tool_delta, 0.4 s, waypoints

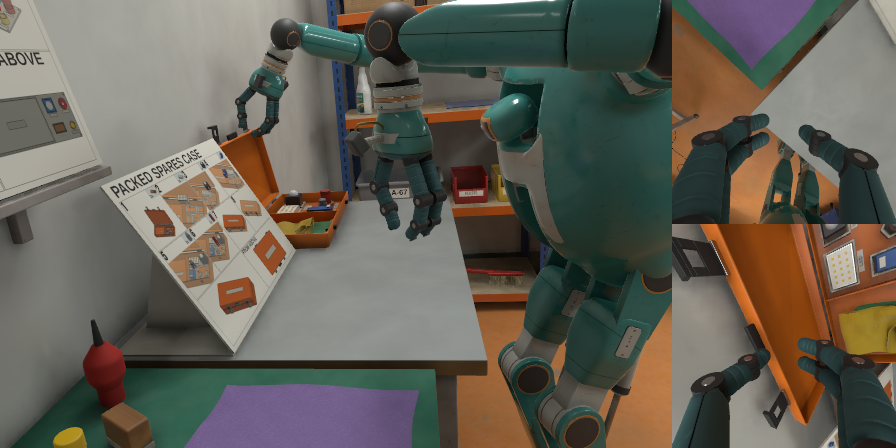R -225 139 1303, -49 87 7, 78 47 -41, 29, tips 0 -24 145, 12 23 147, -12 23 146. L 73 213 658, 1 100 0, -55 1 83, 32, tips 0 25 145, 12 -24 147, -12 -24 147. Base. Camera 400, -3 30 95, 100 9 0

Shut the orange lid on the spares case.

R500472504507499466501t500500500i500500500m500500500 L500500500500500500499t500500500i500500500m500500500
